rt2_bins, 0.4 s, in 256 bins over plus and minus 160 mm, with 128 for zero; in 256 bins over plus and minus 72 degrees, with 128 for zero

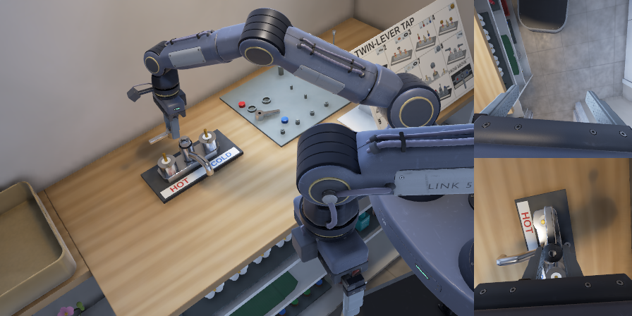R 536 -560 147, 13 3 -99, 17 -99 -1, 29. L 427 127 382, 0 0 -100, 0 100 0, 110. Base. Camera 591 428 974, -15 -69 -71, -93 35 -14

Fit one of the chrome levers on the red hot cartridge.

0 156 143 109 127 126 136 210 128 128 128 128 128 128 0 128 128 128
